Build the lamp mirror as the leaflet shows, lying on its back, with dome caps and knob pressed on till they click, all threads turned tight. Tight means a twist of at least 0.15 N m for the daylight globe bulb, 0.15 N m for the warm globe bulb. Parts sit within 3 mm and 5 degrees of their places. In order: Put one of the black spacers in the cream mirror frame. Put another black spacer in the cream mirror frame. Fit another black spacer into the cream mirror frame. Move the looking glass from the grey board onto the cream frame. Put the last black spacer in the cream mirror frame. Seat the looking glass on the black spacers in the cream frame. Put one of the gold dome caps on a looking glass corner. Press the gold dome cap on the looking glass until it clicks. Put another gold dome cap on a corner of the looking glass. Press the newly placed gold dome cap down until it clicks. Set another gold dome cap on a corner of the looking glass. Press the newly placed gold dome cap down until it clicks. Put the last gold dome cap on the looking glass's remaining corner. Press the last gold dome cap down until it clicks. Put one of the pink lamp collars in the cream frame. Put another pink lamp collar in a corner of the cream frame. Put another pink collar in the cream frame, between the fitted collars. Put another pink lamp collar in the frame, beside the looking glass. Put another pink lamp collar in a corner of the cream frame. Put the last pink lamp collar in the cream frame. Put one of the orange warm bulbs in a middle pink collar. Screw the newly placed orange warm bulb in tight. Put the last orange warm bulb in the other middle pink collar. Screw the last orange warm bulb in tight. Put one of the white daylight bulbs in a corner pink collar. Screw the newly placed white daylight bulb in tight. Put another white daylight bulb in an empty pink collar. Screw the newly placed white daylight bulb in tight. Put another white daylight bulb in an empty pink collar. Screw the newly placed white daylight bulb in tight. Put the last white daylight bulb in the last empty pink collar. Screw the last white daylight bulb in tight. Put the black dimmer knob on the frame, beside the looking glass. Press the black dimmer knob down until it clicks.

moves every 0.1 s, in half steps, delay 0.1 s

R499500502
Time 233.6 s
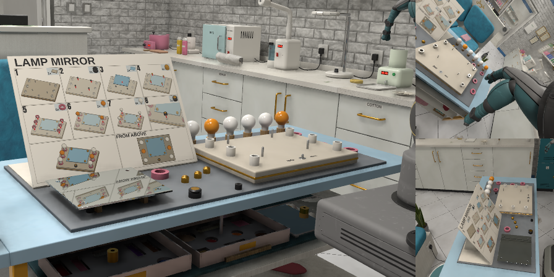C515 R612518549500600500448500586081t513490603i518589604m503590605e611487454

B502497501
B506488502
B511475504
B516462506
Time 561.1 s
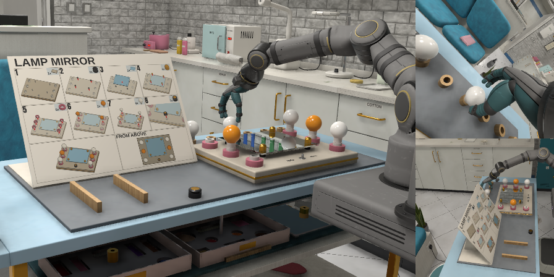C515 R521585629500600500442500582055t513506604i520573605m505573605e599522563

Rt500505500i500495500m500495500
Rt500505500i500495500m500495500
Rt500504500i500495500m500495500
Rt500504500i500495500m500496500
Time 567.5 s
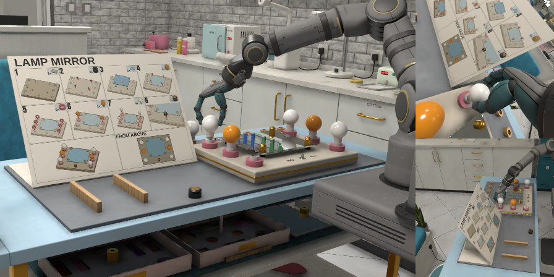C515 R505577578501600500413501549036t511515604i519564605m505563604e601504551

R503502497502648501500
R501502496502646499500
R501502496502646499500
R500502494502646499500e391574495
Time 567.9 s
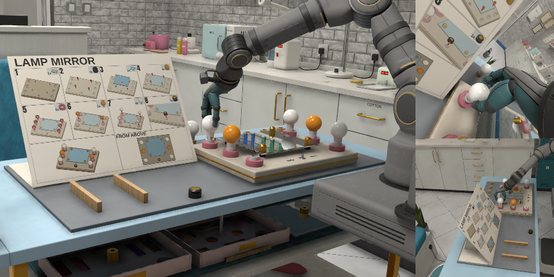C515 R505577578500600499474501597035t513516604i520564605m505563604e587500540

R500502494502638499500
R500502494501602498500
hold
hold
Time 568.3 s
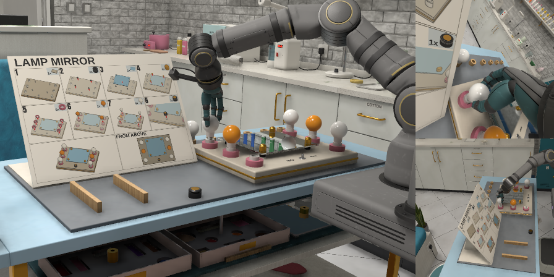C515 R505577578499600500547500588035t513516604i520564605m505563605e571512539

R501502496
hold
hold
R500502500498498499500t500508499i500494500m500496500
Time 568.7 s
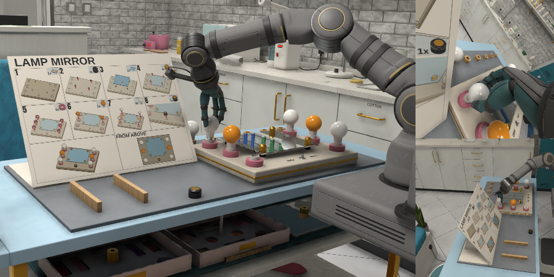C515 R505577578500600500555500583035t513516604i520564605m505563605e569514539

R497504503498488499500t499500500i500499500m500499500
R496504505496452501500t500499500i500501500m500501500
R496504505493412502500t500499500i500502500m500502500
R497502503491380502500t501498500i500502500m500502500e592430515
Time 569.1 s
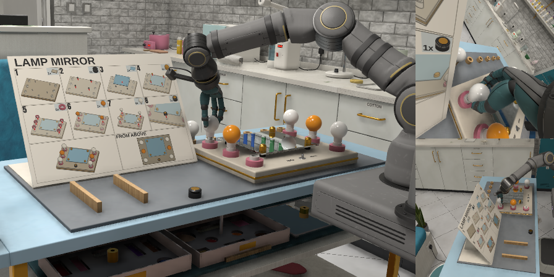C515 R505577578500600499545501589039t512514605i520566606m505564605e570513539

R499500502491366502500t501498500i500503500m500502500
R500498500490360499500t500495500i500503500m500504500
R500498500490360499500m501505500e592474534
R500498500490358497500t499497500m501503500
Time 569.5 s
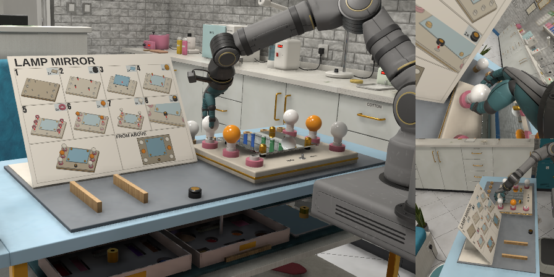C515 R505578578503600494475506597046t513510605i520569606m505568605e583503541

R500498500492360498500t499499500m500501500
R500496500498358499500t499500500e577558585
R500496500501360504500t500501500
R499496502502360509500
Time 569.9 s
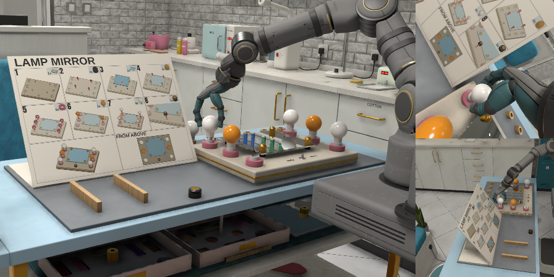C515 R505578577510599495415511552049t513508605i520569606m505570605e596505550

R501494504499360510500
R501496502499360502500
R500498500500360492500e436612533
R499502496507358483500
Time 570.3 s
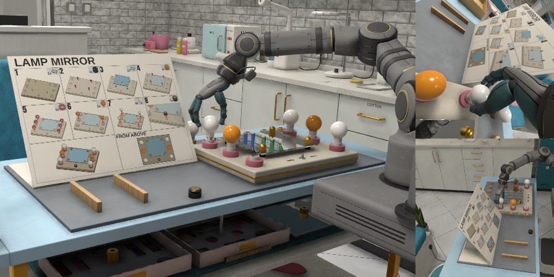C515 R504577578508600503403508479048t513509605i520569606m505570605e602522564

R500504494512358481500
R502502492515358484500
R506500493516358488500
R507500496515360492500
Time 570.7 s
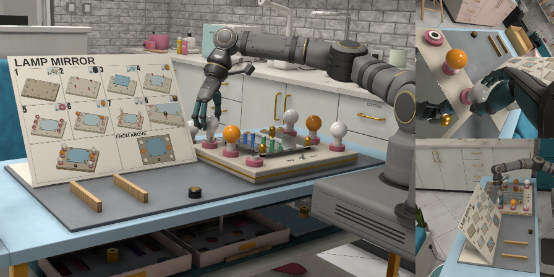C515 R504577578509598517446519418048t513509605i520569606m505570605e585533562

R507498496512364495500
R507498498507388496500
R506498495505418497500e411520413
R507496496502440499500e438516434
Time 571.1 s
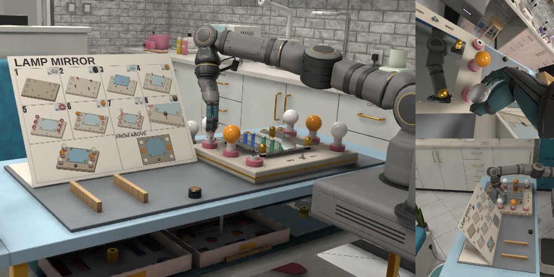C515 R505578578496597524512525404048t513509605i520569606m505570605e567536551

R507496496502452499500
R507496498502466501500
hold
hold
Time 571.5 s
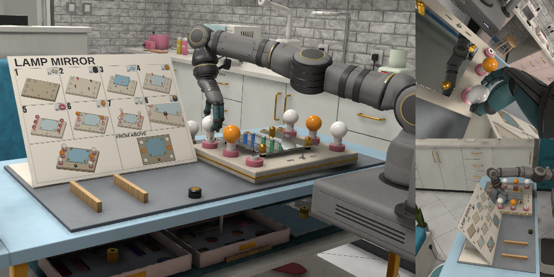C515 R505577577490597523536526410048t513509605i520569606m505570605e560538543

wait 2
R502500501
Rm500499500e506496508
R502500501501500498500t500505500i500496500m500495500
R504500501502502499500
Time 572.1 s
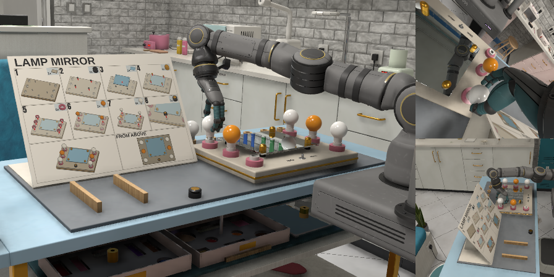C515 R505578577489597523537526411048t513509605i520569606m505570605e560538543

R502498501502504499500t500499500i500495500m500495500
R502498501501506498500t500499500i500495500m500495500
R501498502500510500500i500494500m500495500
R499500502500514500500i500494500m500495500
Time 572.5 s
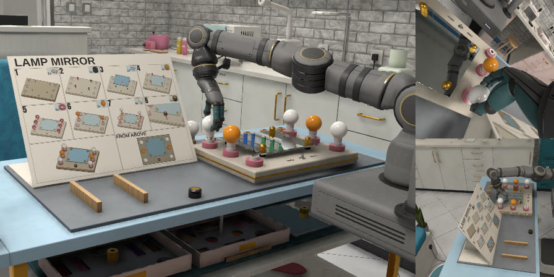C515 R505577577491596525536526411042t513509605i520564606m505564605e561538544

R497500503500544500500i500494500m500495500e529480529
R494500505500584500500t500503500i500498500m500499500
R494500505500622500500t501510499i499495499m500497499
R496500505499646502500t501516498i499491498m500494498
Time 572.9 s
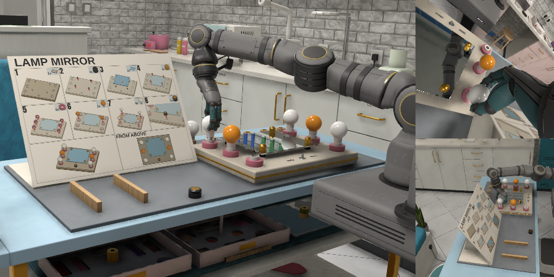C515 R505578577496596526519527406039t513510605i521561606m505561606e564536547

R494498505499658502500t501517497i498489497m500491497
R496498505499662502500t501518497i498487497m500489497
R496498505497664503500i498487497
R498498506499664504500
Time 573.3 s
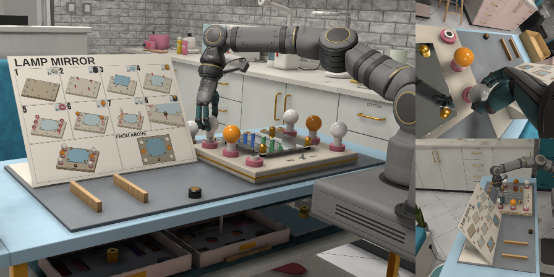C515 R504578578517596523445528422035t512514604i520561606m505561605e579525556

R500498508499664504500
R502498509499664502500t503519496e525416449
R504498507499664504500
R506498508499662502500
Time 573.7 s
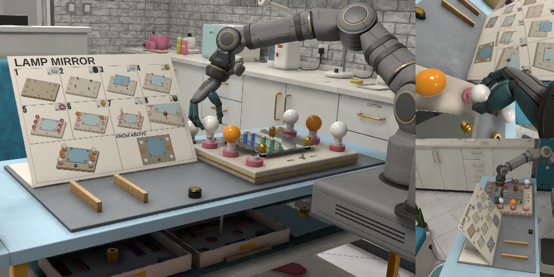C515 R504578578528596502404528494034t511513604i520560606m505560605e587511552

R508498507501662502500
R509498505501662502500t505518497
R510498503502664501500
R510498501502664501500
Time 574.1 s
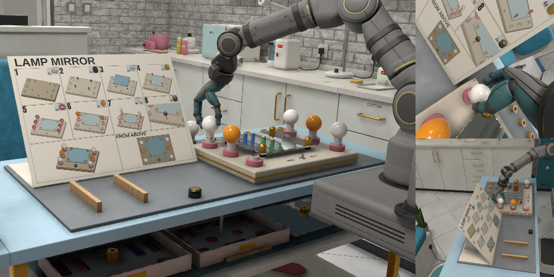C515 R504578579519596480434528570034t511514604i521560606m505561606e584502541

R511498499502664501500e443520467
R509498497504664499500e441534481
R507498496502662499500
R506498493502662499500
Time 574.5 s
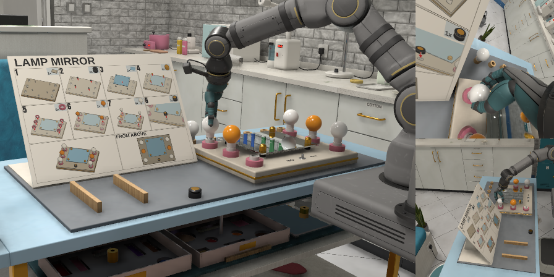C515 R505578579496596473513528595034t513514605i521560606m505561606e575504535

R506498493502662499500
R505498491502662499500
R502498492501636498500
R502498494501588498500
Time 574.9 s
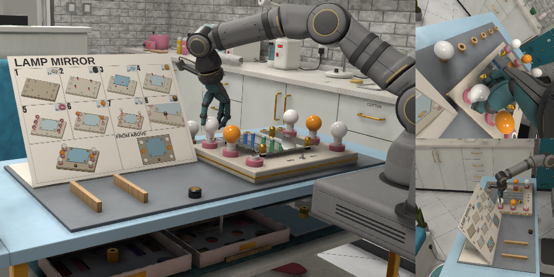C515 R506578579477596486582527550034t512514605i521560606m505561606e566514535

hold
hold
R501498498500504500500
hold
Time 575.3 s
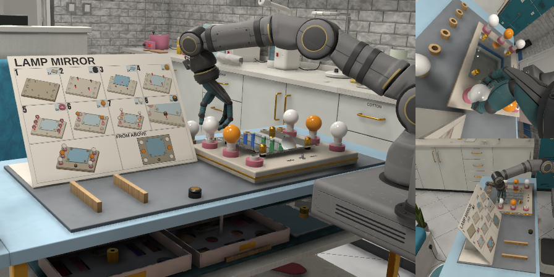C515 R506578578474596496595526516034t512514605i521560606m505561606e562520536

hold
hold
R500498500501498498500t502514498i499490498m500492498
R498498501501488498500t501505499i500497499m500497499
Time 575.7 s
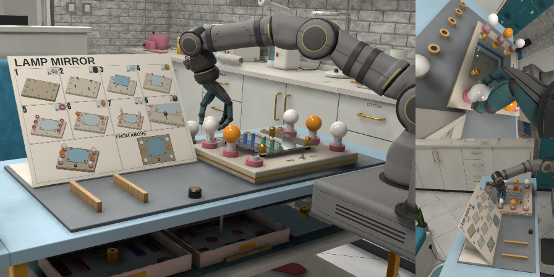C515 R506578578474596496595526515034t513513605i521560606m505560606e562520536

R497498503501452498500t500499500i500501500m500501500
R496498505501410498500t500499500m500501500
R498498506500378500500t500498500i499501500m500501500
R496498505500362500500t500497500i500502500m500502500
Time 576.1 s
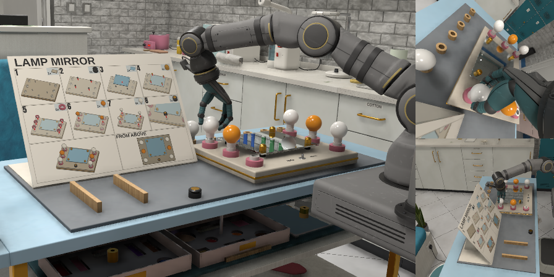C515 R505578578476597492591526533038t513512604i521563606m505563606e563518535

R496498505500358500500t500495500i500506499m500506499e557432496
R497498503500358500500i500509499m500508499
R497498503502358499500t500498500i499506499m500506499
R496496501504358501500t500501500i499502500m500502500
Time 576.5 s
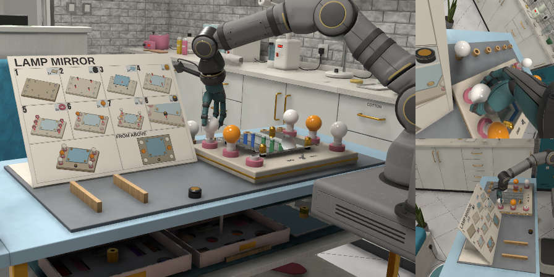C515 R505578579488597477543526586047t513508605i521568605m505568605e571507534

R494498498506358502500t500501500
R497498497508358502500i500499500m500499500
R499498498511360505500
R499498498514360510500e570492544
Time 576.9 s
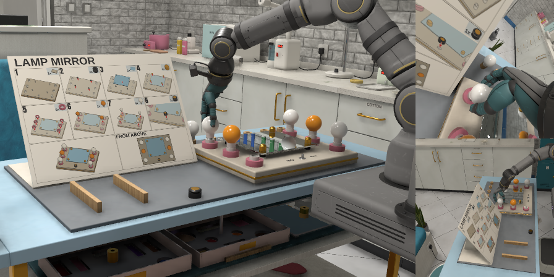C515 R505578578507597477469524592049t513509604i520570605m505570605e580501535

R501498496512360516500
R501498496509358517500
R501496498504358514500
R500494500502358509500
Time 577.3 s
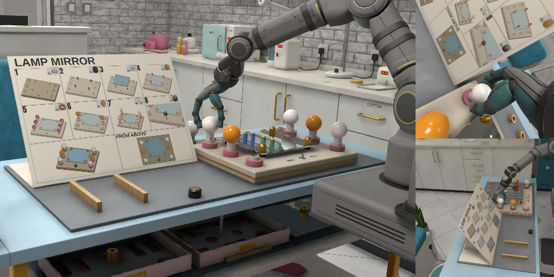C515 R505579578514599493412515545049t513509605i520570605m505570605e591501543

R499494502499360498500
R500496500501360490500
R502500499505358485500
R503502497507358483500
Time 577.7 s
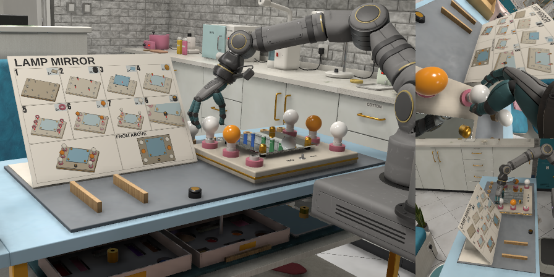C515 R504578578514599505405515471049t513509605i520570605m505570605e594515557

R506504495508358486500
R506502493509366490500
R506502493506402495500
R506500495503444497500
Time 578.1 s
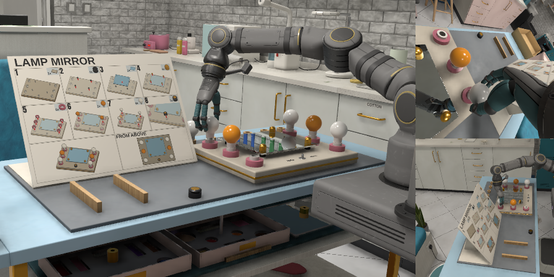C515 R504578578511597521453523415049t513509605i520570605m505570605e579527557

hold
hold
hold
hold
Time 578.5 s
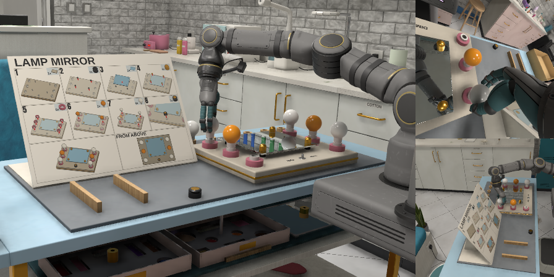C515 R505578577506597524476525406049t513509605i520570605m505570605e574530554

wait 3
R503498503
hold
hold
R502498501
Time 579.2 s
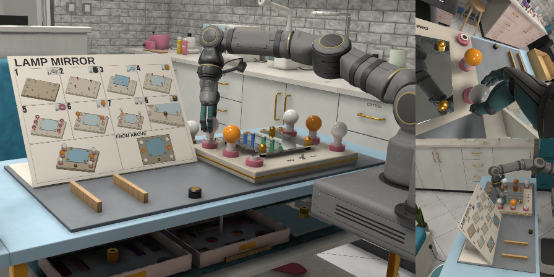C515 R505578578507597524476525406049t513509605i520570605m505570605e574530554

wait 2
Rt500505500i500495500m500495500
R500500500500502500500
R500500500500504500500t500505500i500495500m500495500
R500500500500506500500t500504500i500495500m500495500
R502498501500510500500t500499500i500495500m500495500
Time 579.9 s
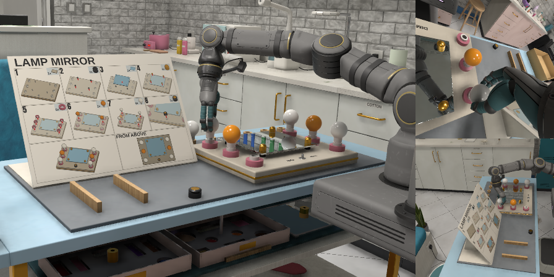C515 R505578578507597524475525406040t513512605i520565605m505565605e574530554

R500498500500522500500i500495500m500495500
R499498502502558501500t500504500i500499500m500499500e542478521
R499498504502600501500t501513498i499497499m500497498
R498498506500632500500t501520497i499494499m500494498
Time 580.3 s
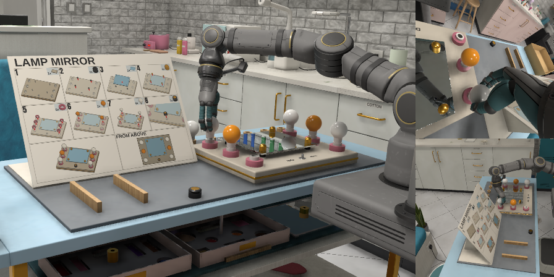C515 R505578577510597523465525410038t513511605i520562605m505562606e576529555

R496498505499648502500t502518496i499492498m500492497
R498498506498652501500t502518496i499490498m500489497
R498500508499654502500
R500500508499654502500
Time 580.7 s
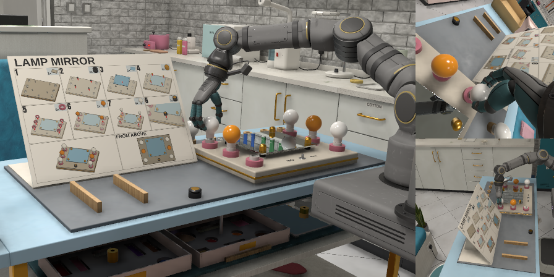C515 R505578578524596511413527458035t512515604i520562605m506563605e587518557

R502500507499654502500e498422435
R504498507501654502500
R506498508501654502500
R507498506502654501500
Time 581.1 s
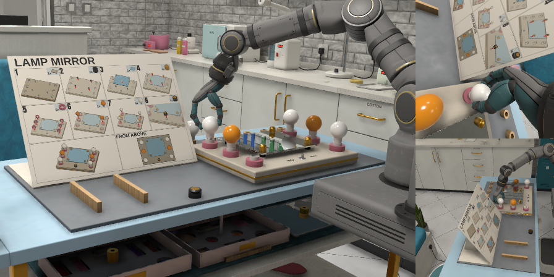C515 R504578578524596490411526537035t512515604i520562605m506563605e588506548

R509498505502654501500e452484442
R509498505502654501500
R510498503502654501500
R510498501502654499500
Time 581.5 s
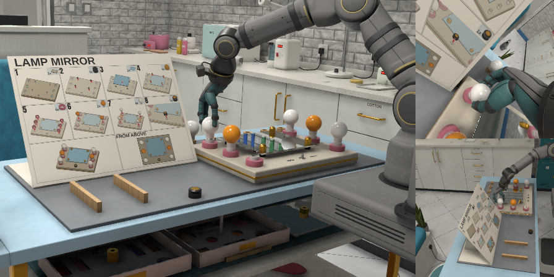C515 R505578579508596475468527591035t513515604i521562605m506563605e581502538

R509498498502654499500
R509498497502654499500
R507498496502654499500
R507498496501654498500
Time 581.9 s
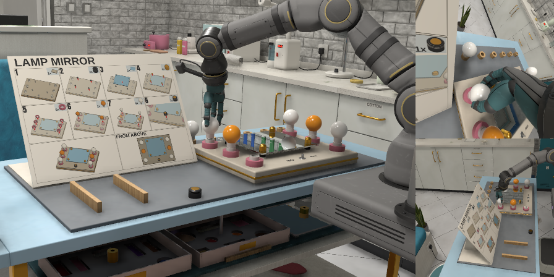C515 R505578579487596477547526584035t513515604i521562605m506562605e571507535

R506498493501646498500
R506498495501606498500
hold
hold
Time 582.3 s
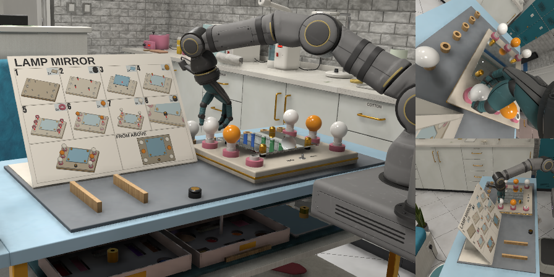C515 R505579578475597494593526526035t513515604i520562605m506562605e563519536

R504498499500506500500
hold
hold
hold
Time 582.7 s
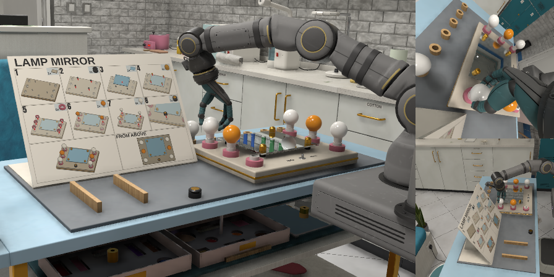C515 R505579578475597496595526516035t513515604i520562605m506562605e562521536

R502498501500496500500t501510499i499495500m500495499
R502498501500486500500t500501500i500501500m500500501
R501498502500450500500t500499500m500501500
R501498504500412500500t500499500i500502500m500502500e531448495
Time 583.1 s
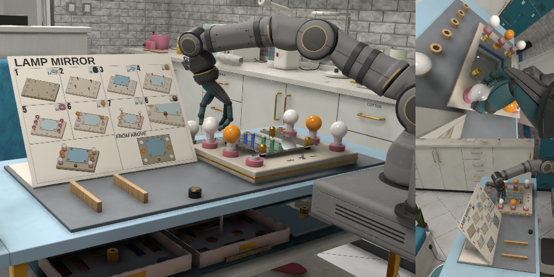C515 R505578578475597495595526519037t514513605i521563605m506563606e562521536

R500498506500380500500t499498500i500502500m500502499
R498498506500364500500t499497500i500503500m500503500
R497498503500358500500t499495500i500505500m500505500
R495498503502358501500t499497500
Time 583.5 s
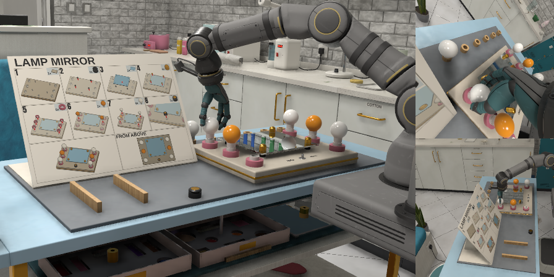C515 R505579579482597481566526571043t513511605i521566605m506566605e567512535

R495498503502358501500
R496498501504360501500
R496498501506360500500t500501500e559468519
R496498499508360502500
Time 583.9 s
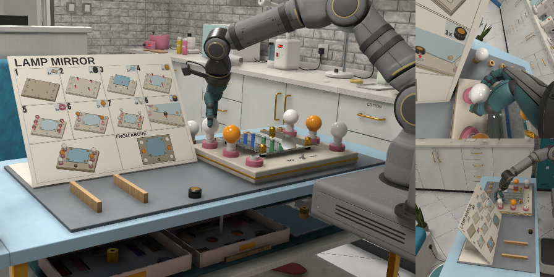C515 R505579579500597475497525597048t513508605i520569605m506569605e576503535

R499498498511358505500
R499498496513358512500
R501498496512358516500
R501498496509360517500e577538585
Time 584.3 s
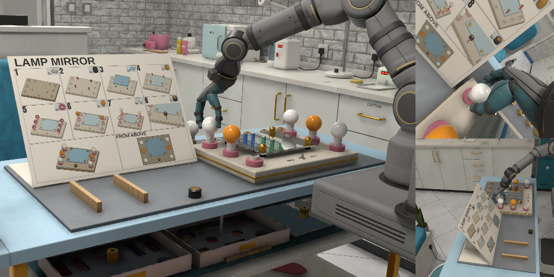C515 R505579578513598487428519567048t513509605i520569605m506569605e586500539

R501496498504360514500
R500494500502360509500
R499494502501360498500
R500496500501360490500
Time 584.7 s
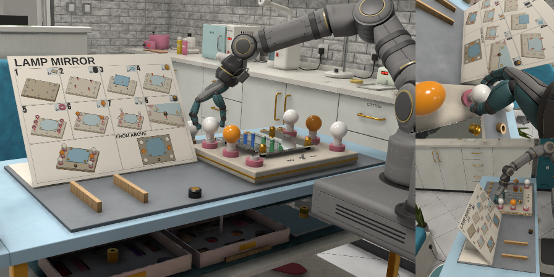C515 R505578578513599501401513499047t513509605i520569605m506569605e596508553

R502500499505358485500
R504502495507358483500
R506502495510358486500
R506502493509366490500
